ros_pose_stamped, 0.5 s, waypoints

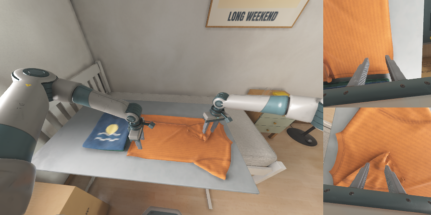R 626 -265 65, 0 -1 -100, -27 96 -1, 48. L 487 166 74, 3 -1 -100, -100 0 -3, 51. Base. Camera 140 8 665, 76 7 -65, 9 -100 0
right_pose: {position: {x: 0.6259, y: -0.2653, z: 0.0648}, orientation: {x: -0.134, y: 0.991, z: -0.004, w: 0.002}}
right_gripper: {position: 0.0476}
left_pose: {position: {x: 0.4871, y: 0.1660, z: 0.0741}, orientation: {x: -0.707, y: 0.707, z: -0.013, w: 0.007}}
left_gripper: {position: 0.0511}
base: {forward: 0.0000, left: 0.0000, turn_left: 0.000}

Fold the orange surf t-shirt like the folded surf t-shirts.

right_pose: {position: {x: 0.6086, y: -0.2469, z: 0.0563}, orientation: {x: 0.000, y: 1.000, z: -0.003, w: -0.001}}
left_pose: {position: {x: 0.4342, y: 0.2240, z: 0.0616}, orientation: {x: -0.708, y: 0.707, z: -0.002, w: 0.000}}
